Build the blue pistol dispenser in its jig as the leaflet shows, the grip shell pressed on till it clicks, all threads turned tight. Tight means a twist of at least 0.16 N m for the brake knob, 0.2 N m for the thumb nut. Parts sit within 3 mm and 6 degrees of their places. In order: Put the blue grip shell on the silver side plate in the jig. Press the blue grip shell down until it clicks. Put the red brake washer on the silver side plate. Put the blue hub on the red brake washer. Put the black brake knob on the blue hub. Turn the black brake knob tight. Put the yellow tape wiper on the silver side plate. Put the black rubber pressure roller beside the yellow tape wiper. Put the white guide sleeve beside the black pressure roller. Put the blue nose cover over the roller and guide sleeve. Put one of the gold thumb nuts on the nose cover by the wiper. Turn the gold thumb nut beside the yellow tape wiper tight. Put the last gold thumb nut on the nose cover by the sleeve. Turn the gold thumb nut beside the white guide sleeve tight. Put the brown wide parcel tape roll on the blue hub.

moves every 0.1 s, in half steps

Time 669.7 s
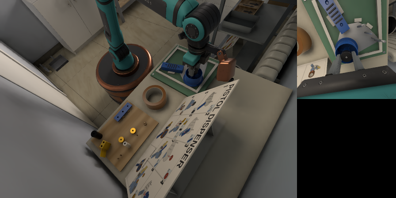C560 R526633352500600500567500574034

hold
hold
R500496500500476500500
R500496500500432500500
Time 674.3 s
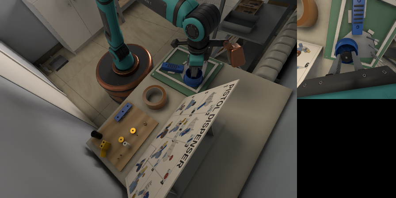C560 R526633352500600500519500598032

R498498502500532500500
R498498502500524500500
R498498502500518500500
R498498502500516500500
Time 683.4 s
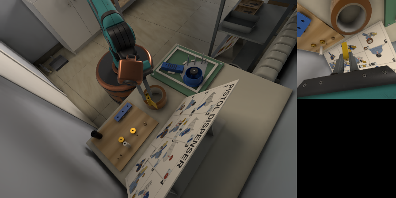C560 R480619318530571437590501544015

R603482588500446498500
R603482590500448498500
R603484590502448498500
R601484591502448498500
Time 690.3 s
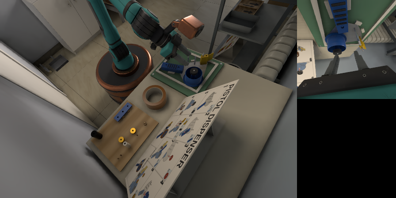C560 R519624361568571479530500595046

R377496432498552500500
R377496434498552500500
R375496434498552500500
R375498432498552500500
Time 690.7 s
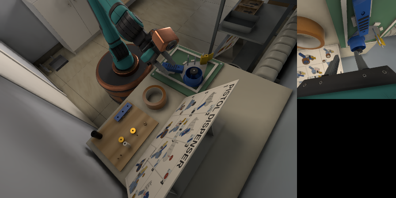C560 R499624350559570461556500583046

R375496432498552502500
R377496430500552502500
R378498428500552502500
R378498426498554500500
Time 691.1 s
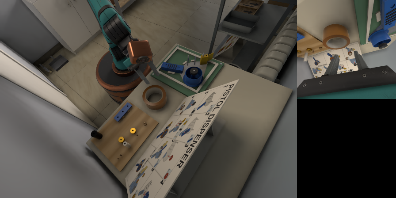C560 R480623338546571446577499564046

R377498424498554500500
R379496423496552501500
R379496421498552502500
R381496419498552502500
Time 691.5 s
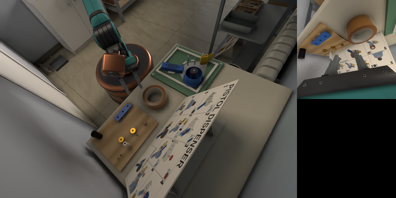C560 R461623325529570435592499540046

R383496419498552502500
R383496419498552502500
R383494419496554503500
R381496419498554502500
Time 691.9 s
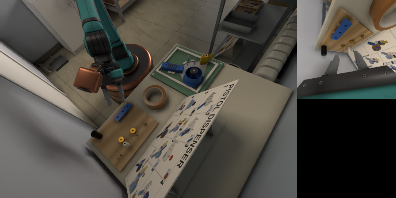C560 R442623312509570429599500512046

R381496421498554500500
R383498423498552500500
R395506429498546502500
R408516436498538502500
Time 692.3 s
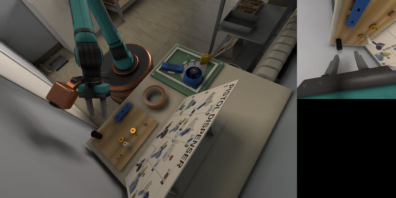C560 R424623299490570429599499485046

R436528453498526502500
R461536469
R483528485
R495516493
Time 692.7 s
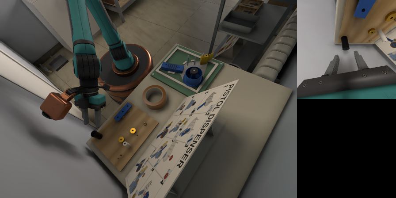C560 R418628293483570430597500476046

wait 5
R501496504
hold
hold
R499514494
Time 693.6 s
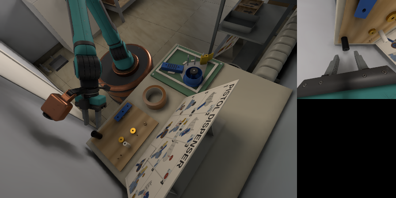C560 R418629293483570430597500476046

R495534485
R491552473
R490558469
R491548473
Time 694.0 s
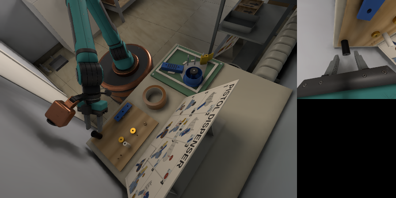C560 R417636290483570430597500476046

R495532483
R497514493
hold
hold
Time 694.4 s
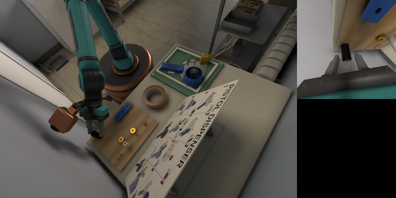C560 R417640287483570430597500476046

R500498502500500500460
R500498502500500500460
R500498502500500500460
R500496502498500500474
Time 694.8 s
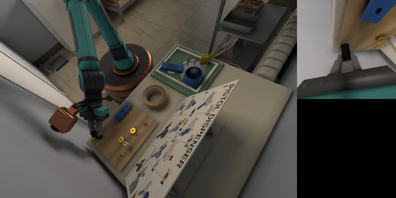C560 R417641287483570430597500476025

hold
hold
R498496502500500500500
hold
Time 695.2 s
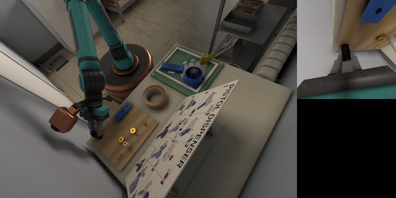C560 R417641287483569430597500476025

hold
hold
R500476502
R503456504
R512432512500498500500
